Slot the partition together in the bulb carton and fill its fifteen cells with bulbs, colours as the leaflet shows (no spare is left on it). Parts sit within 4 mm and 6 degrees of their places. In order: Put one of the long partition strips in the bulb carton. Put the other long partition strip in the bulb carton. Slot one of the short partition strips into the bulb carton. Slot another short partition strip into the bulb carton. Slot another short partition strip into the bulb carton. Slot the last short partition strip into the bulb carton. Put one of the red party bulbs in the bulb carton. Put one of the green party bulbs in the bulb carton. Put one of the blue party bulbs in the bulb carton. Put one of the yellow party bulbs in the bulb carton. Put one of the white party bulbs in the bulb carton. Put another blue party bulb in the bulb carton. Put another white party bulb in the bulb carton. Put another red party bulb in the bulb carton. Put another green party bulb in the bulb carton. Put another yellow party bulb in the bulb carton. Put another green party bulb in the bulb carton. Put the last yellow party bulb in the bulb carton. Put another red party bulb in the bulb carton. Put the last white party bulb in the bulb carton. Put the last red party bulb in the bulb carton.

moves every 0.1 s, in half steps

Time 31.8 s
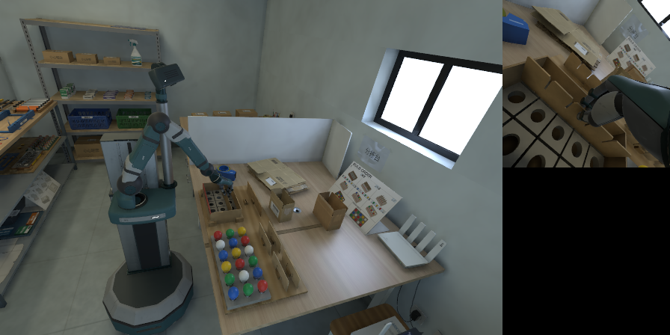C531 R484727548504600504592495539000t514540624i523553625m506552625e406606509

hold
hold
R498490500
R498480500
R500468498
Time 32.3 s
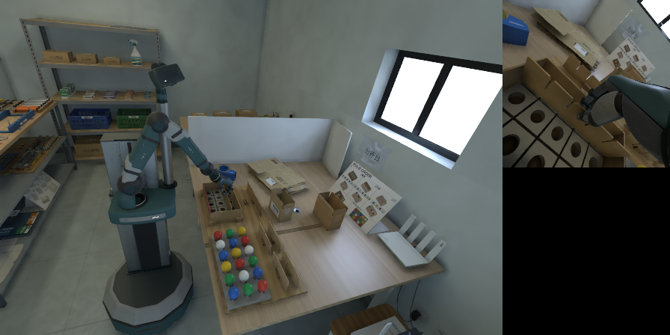C531 R483725548504600504592495539000t514540624i523553625m506552625e405606508

R500460500
R500454500
R500450500
R500454500
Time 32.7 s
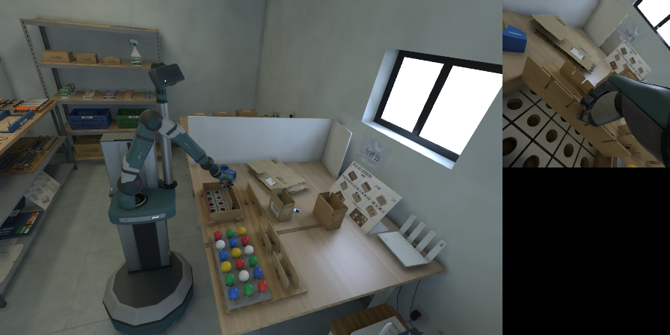C531 R483715548504600504592495539000t514540624i523553625m506552625e399603506

R500462500
R500478500
hold
Rt500516494i499494498
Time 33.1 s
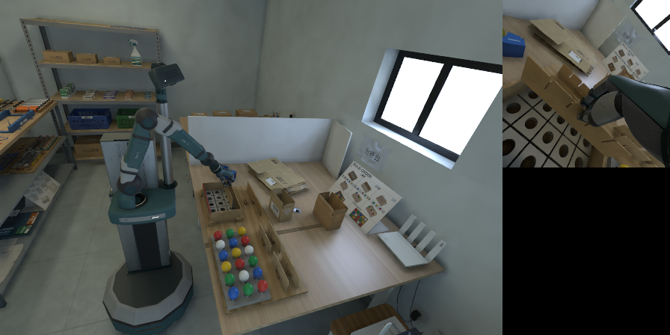C531 R483710548504600504592495539000t514540624i523553625m506552625e396601504

hold
hold
B494500500
B488500500
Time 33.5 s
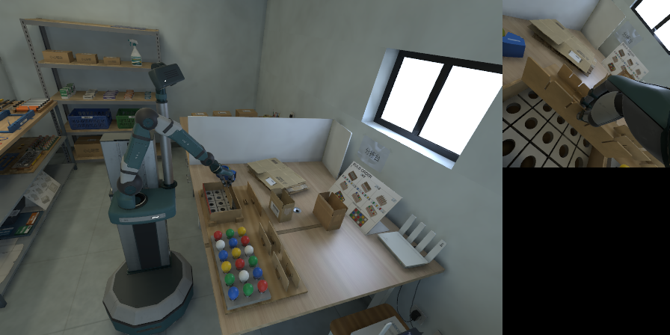C531 R483710548504600504592495539000t515540624i524553625m506552625e396601505

B486500500
hold
hold
hold
